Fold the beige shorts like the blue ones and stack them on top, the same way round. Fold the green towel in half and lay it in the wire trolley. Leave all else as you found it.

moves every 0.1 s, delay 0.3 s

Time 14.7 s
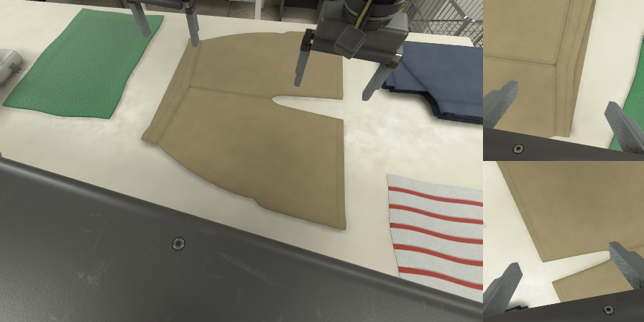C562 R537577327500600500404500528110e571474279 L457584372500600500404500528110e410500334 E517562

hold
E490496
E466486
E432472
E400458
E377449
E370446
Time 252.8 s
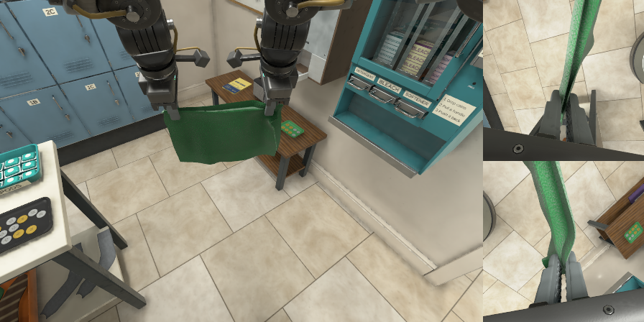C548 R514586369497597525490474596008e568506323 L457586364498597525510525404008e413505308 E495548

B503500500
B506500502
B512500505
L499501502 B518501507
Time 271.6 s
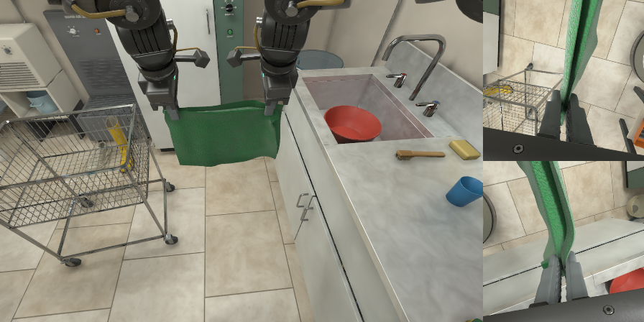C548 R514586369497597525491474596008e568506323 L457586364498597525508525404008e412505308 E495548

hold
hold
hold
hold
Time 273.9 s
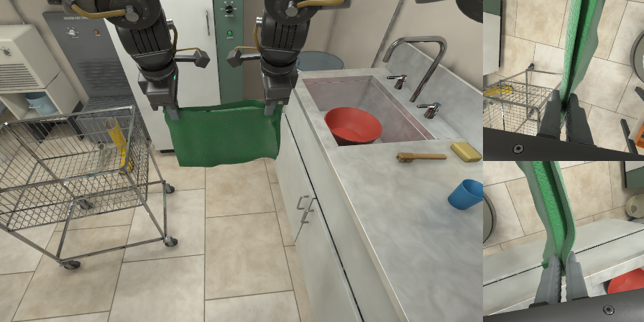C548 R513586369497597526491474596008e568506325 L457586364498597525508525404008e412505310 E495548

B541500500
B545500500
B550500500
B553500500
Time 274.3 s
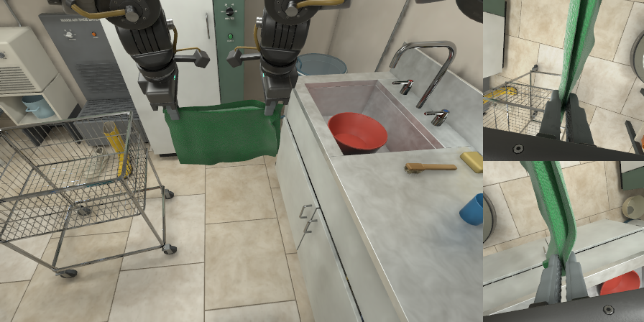C548 R514586369497597526491474596008e568506326 L457586364498597525508525404008e412505311 E495548

B557500500
B560500500
B563500500
B565500500
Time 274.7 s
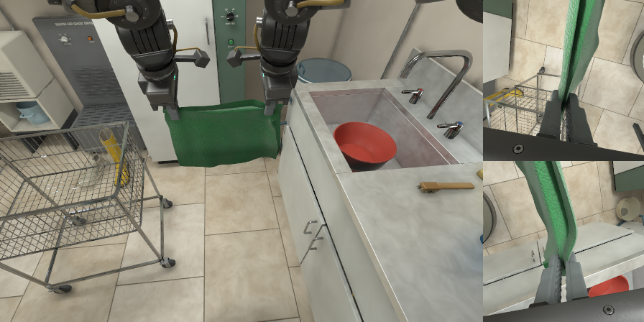C548 R514586369497597526491474596008e568506324 L457586364498597525508525404008e412505309 E495548

R500500500 B568500500
B569500500
B571500500
B572500499
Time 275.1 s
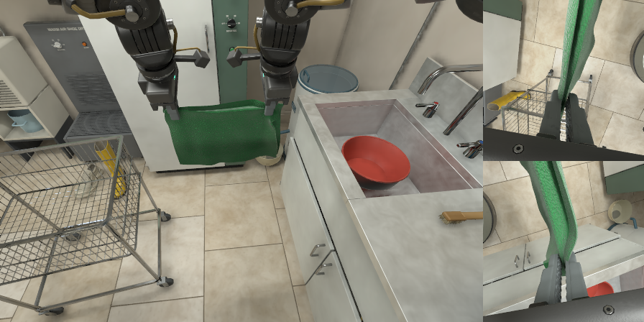C548 R514586369497597526491474596008e568506327 L457586364498597525508525404008e412505312 E495548

B571500499
B572500500
B572500500
B572500500
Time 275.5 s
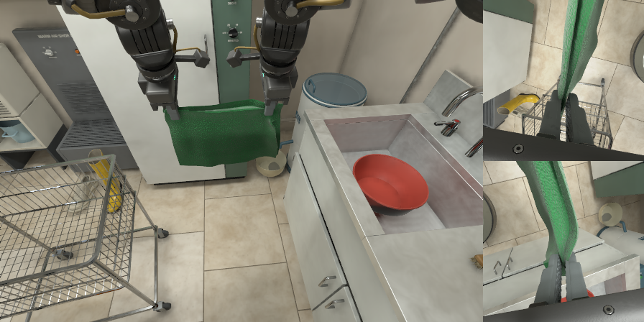C548 R513586369497597525491474596008e568506327 L457586364498597525508525404008e412505312 E495548

B570500500
B568500500
B566500499
B564500499
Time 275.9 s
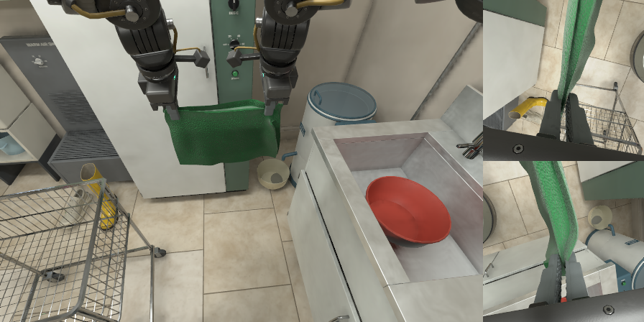C548 R513586369497597525491474596008e568506327 L457586364498597525508525404008e412505312 E495548

B562500500
B559500500
B554500500
B551500500
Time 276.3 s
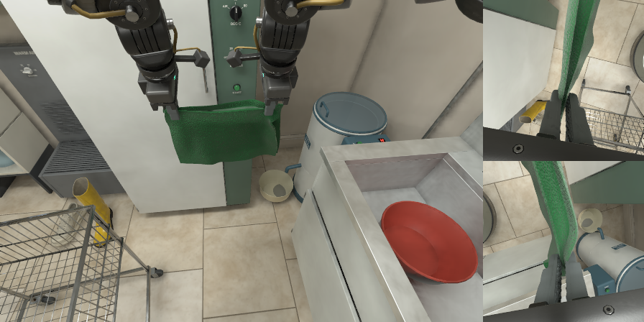C548 R513586369497597525491474596008e568506327 L457586364498597525508525404008e412505312 E495548

B548500500
B544500499
B539500499
B535500500
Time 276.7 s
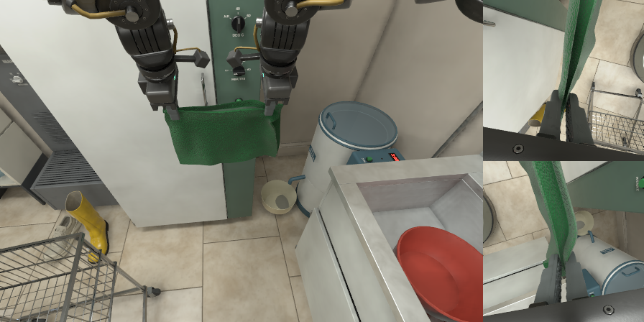C548 R513586369497597525491475596008e568506323 L457586364498597525508525404008e412505308 E495548

B529500500
B524500500
B519500500
B514500500
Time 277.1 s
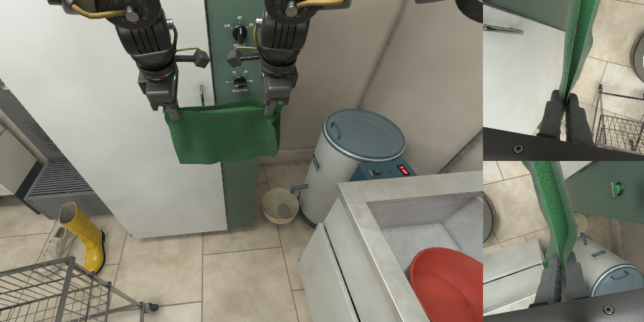C548 R513586369497597525491475596008e568506324 L457586364498597525508525404008e412505309 E495548

B509500500
hold
B501500503
B501500509
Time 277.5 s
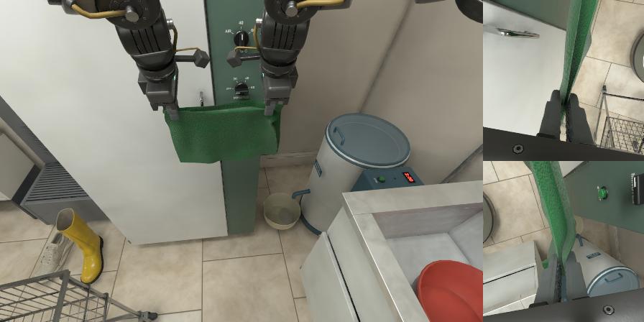C548 R513586369497597525491475596008e568506323 L457586364498597525508525404008e412505308 E495548

B502500517
B502500525
R498501501 L497501501 B503500532
R498500500 B504500538
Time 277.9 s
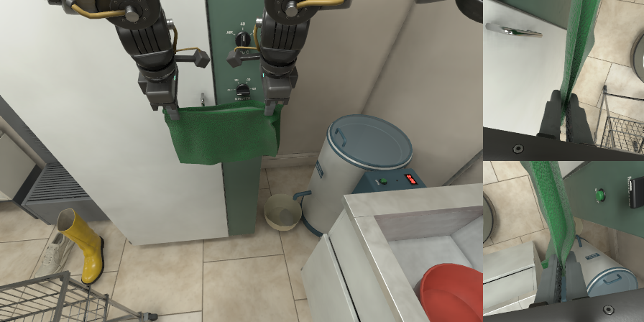C548 R513586369497597526491474596008e568506324 L457586364498597525508525404008e412505309 E495548

B505500544
B506500550
L499500499 B507500555
R499500500 B507500561
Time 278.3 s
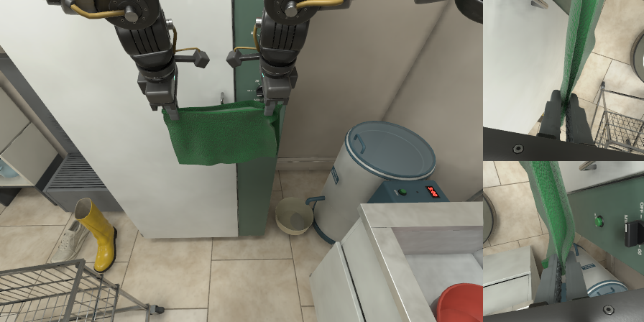C548 R513586369497597525491474596008e566506325 L457586364498597525508525404008e410505307 E495548

B507500566
B508501570
R499499499 L498499499 B509501573
B509501577
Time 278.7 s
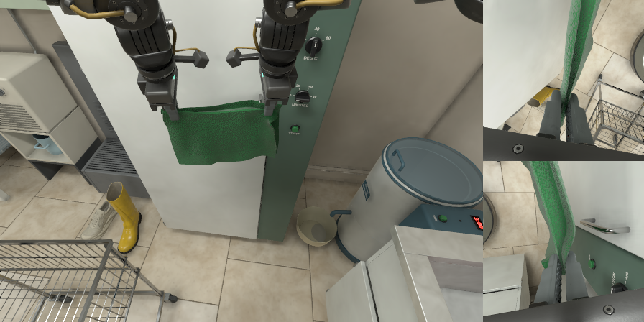C548 R513586369497597525491474596008e568506323 L457586364498597525508525404008e412505308 E495548

L499500500500499500500 B509501580
B509501582
B510501585
R499499499 B510501585
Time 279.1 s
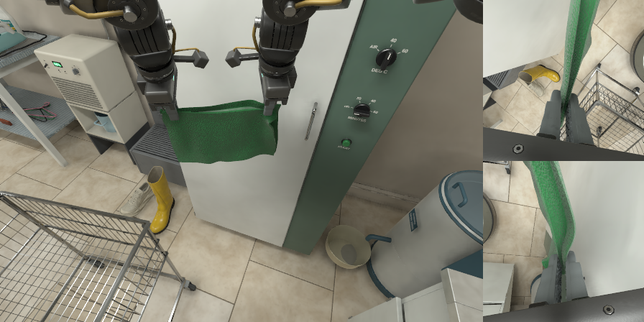C548 R513586369497597525491474596007e564506326 L456586364498597525508525404008e409505306 E495548

B510501586
B509501584
B509501584
B509501582
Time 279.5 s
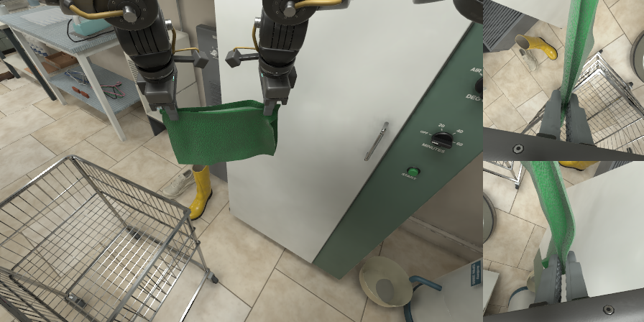C548 R513586369497597525491474596007e567506323 L456586364498597525509525404008e412505308 E495548

B509501581
L500499499 B509501578
B509501576
B508501572
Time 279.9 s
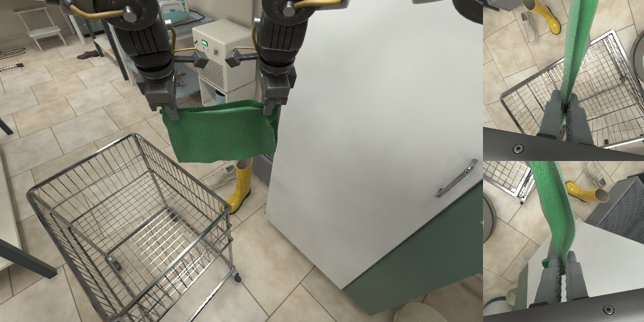C548 R513586369497597525491475596007e567506323 L456586364498597525509525404008e412505308 E495548

R501499499 B508501568
B507501563
B507501558
B506501553
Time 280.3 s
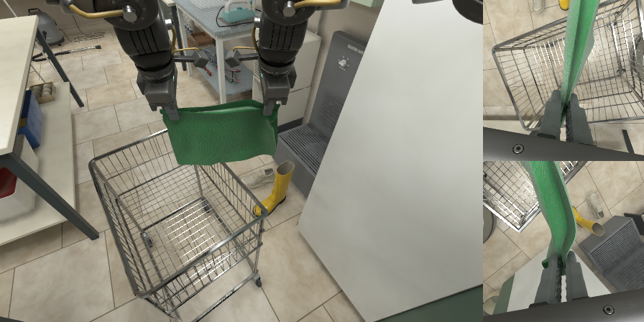C548 R513586369498597525491475596007e565506325 L456586364498597525509525404008e410505306 E495548

L501500500 B505501546
R502500500 B504501541
B504501534
B503501528
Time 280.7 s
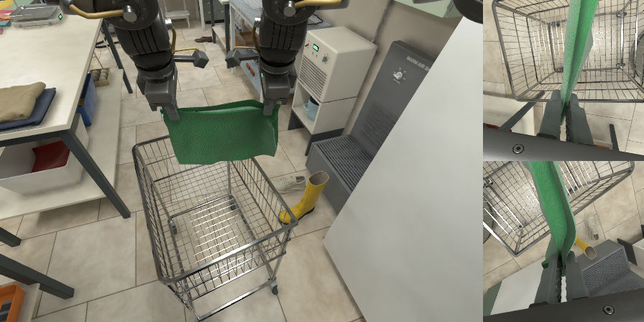C548 R513586369498597525491474596007e566506324 L457586364498597525509525404008e410505307 E495548

L501499500 B502501520
R502500499 B501501513
B501501507
R502499499
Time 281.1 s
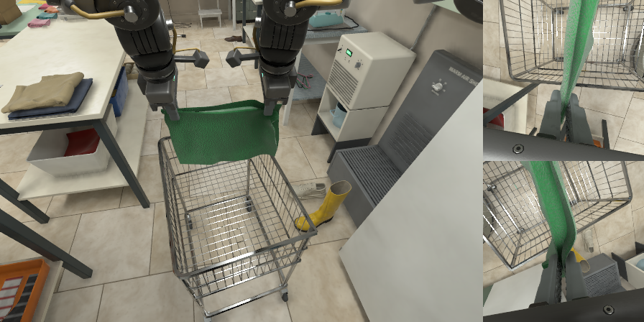C548 R513586369498597525491474596007e568506323 L457586364498597525509525404008e412505308 E495548

hold
L500500500
hold
hold
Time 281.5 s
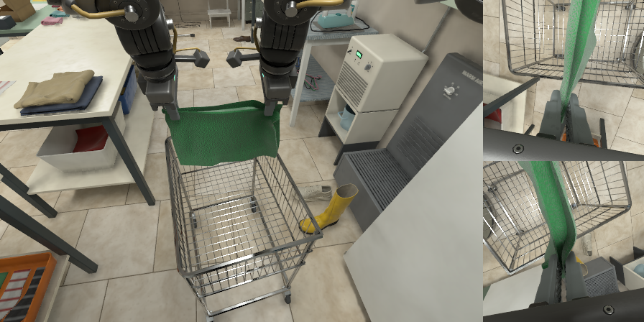C548 R513586369497597525491474596007e568506323 L457586364498597525509525404008e412505308 E495548

R500500500500500500500 L500500500500500500500 B500500500
hold
hold
hold
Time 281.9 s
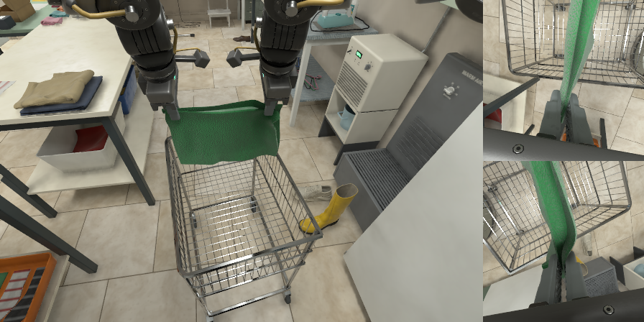C548 R513586369497597525492474596007e568506323 L457586364498597525508525404008e412505309 E495548

hold
hold
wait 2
R500501503501499500500 L499501502501499500500
R499504508 L499504506502499500500
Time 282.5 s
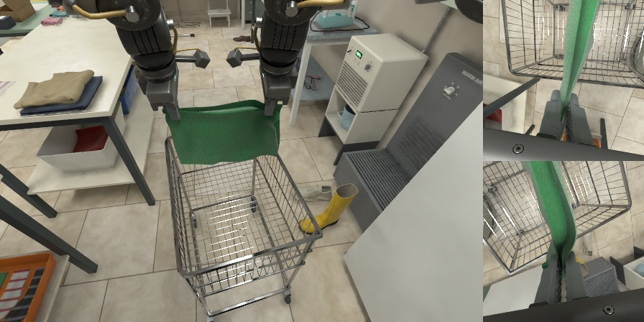C548 R513586369497597525492474596007e568506323 L457586364498597525508525404008e412505309 E495548

R498508514502499500500 L498507511503498500500
R498510519503498500500 L497510515503497500500
R497512524504497500500 L497513518503496500500
R497514526504496500500 L497515520504496501500
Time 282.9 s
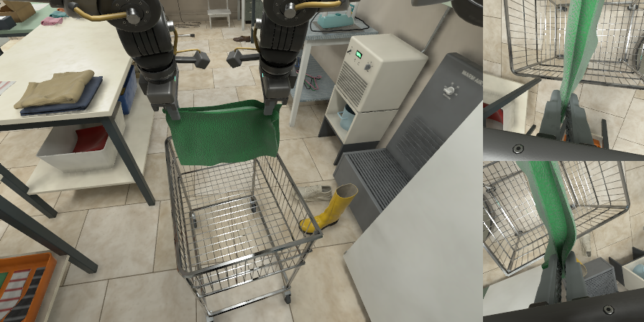C548 R513588372497596527491473596007e567508324 L457587367498596527509527404008e413506310 E495548

R497515527504496500500 L497514521505496501500
R497514528505496500500 L497514521504497501500
R496514528505496501500 L497514521504496501500
R496514528505496501500 L497515520504496501500
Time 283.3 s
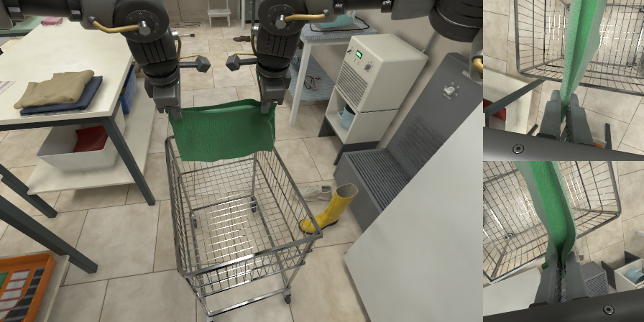C548 R512593382496595531487469594007e564513327 L456593374496595531513532406008e415511312 E495548

R497514528505496501500 L497514521505496500500
R496514528505496501500 L497514521505496500500
R496514528505496501500 L497514521505496501500
R496515527504497500500 L497515521505497501500
